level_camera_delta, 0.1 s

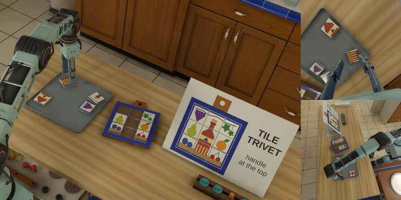R -190 1160 1294, 0 100 -1, -52 1 85, 57. Base. Camera 1223, 10 70 71, 99 -14 0

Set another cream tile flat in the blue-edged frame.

R494508507501495500500 B500500500
